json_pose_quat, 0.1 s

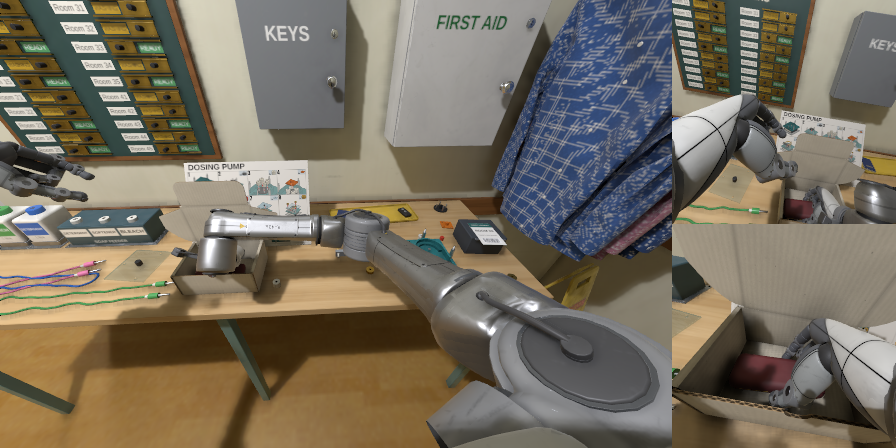R 713 52 825, 24 37 -90, 83 -56 -1, 36, tips 12 13 134, 16 82 136, 7 48 68, -11 47 60. L 681 200 1170, 14 -73 -67, -98 1 -22, 26, tips 14 -21 134, 16 -81 135, 7 -47 80, -11 -43 71. Base. Head -28 37. Camera 133 -39 1359, 71 -38 -60, -47 -88 0
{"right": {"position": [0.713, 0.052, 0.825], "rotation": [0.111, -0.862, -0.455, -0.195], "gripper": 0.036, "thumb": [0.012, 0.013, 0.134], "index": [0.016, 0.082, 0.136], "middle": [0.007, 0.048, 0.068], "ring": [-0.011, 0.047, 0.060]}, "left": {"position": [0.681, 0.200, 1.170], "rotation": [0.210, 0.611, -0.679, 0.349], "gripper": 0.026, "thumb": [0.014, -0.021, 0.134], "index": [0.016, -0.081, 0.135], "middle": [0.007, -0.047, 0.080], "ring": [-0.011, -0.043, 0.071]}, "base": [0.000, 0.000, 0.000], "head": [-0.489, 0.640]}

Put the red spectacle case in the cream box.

{"right": {"position": [0.713, 0.051, 0.826], "thumb": [0.013, 0.013, 0.134], "index": [0.017, 0.082, 0.135], "middle": [0.007, 0.048, 0.067]}, "left": {"thumb": [0.013, -0.021, 0.135], "middle": [0.007, -0.047, 0.081]}}
